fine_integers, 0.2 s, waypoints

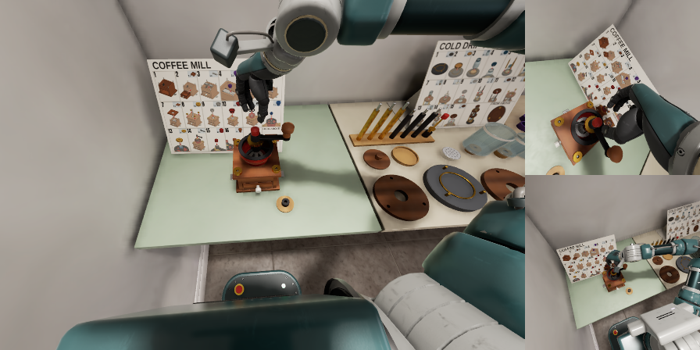R 463 -12 262, 0 1 -100, 87 50 0, 36, tips 15 21 124, 24 72 126, 6 72 125, -10 40 66, -21 39 59. Base. Camera 122 -8 518, 54 -4 -84, -7 -100 0
46296,-1154,26190,-15721,-27123,-59,3588,1456,2129,12434,2371,7202,12563,608,7232,12520,-976,4011,6614,-2110,3920,5930,0,0,0

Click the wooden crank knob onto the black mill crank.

47973,-1096,27170,-15704,-27130,-210,3591,1467,2103,12436,2368,7213,12561,603,7194,12526,-979,4013,6631,-2172,3930,5893,6,7,9
